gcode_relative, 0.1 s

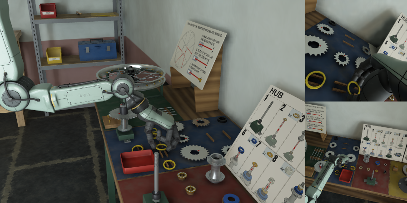R 585 -49 26, 1 -1 -100, 98 -21 1, 34, tips 20 29 149, 30 82 150, 8 81 150, -13 49 72. Base. Camera 402 -979 586, 15 91 -38, 99 -16 -1

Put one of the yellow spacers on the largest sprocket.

G91 G1 X-0.2 Y0.0 Z5.9 A0.0 B0.0 C0.0 S19.1
